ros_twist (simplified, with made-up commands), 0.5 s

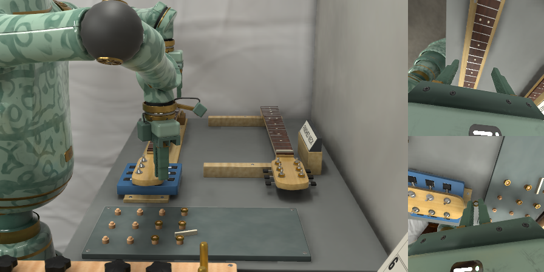R 379 -114 65, 0 -1 -100, 43 -90 1, 12. L 343 314 141, 0 1 -100, 100 0 0, 75. Base. Camera 502 -1183 469, -3 96 -29, 100 3 -1

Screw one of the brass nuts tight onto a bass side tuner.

right_twist: {linear: {x: -0.017, y: 0.166, z: 0.019}, angular: {x: 0.01, y: 0.00, z: 0.67}}
right_gripper: {position: 0.000}
left_twist: {linear: {x: 0.000, y: 0.000, z: 0.000}, angular: {x: 0.00, y: 0.00, z: 0.00}}
left_gripper: {position: 0.075}
cmd_vel: {linear: {x: 0.000, y: 0.000}, angular: {z: 0.000}}
